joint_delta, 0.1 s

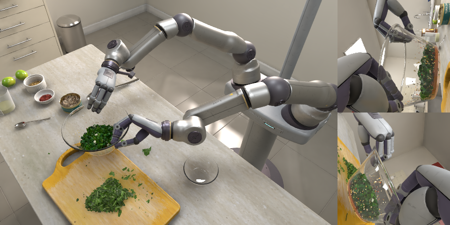R joints 14 47 63 -104 -41 39, 788 -275 147, 71 15 -69, 36 76 54, 0, tips 17 39 136, 23 53 136, 5 54 137, -12 56 134. L joints -23 65 59 -38 -27 -33, 818 -108 145, 91 -18 -37, -6 84 -54, 0, tips 16 -40 136, 23 -54 136, 6 -55 136, -12 -55 134. Camera 1040 409 831, -45 -53 -72, -76 65 0

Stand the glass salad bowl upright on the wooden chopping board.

R478559408471512548501t503528488i499490495m500493496r500496498 L534545413389503603500t504473489i499512494m500504497r500506497
